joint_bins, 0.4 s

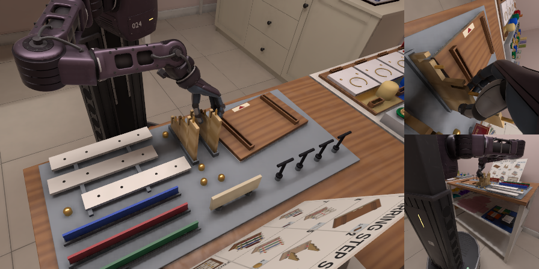R joints 87 55 -95 124 54 -57 1, 487 -130 898, 41 -31 -86, 39 91 -14, 24, tips 12 21 105, 17 57 105, 3 57 105, -11 58 102, -23 60 92. Torso joints 602. Base. Camera 779 -597 1399, -38 59 -72, 79 60 8

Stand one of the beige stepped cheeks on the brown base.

123 128 127 127 121 131 130 76 128 128 128 128 128 128 128 128 128 128 128 128 128 128 128 128 128 128 128
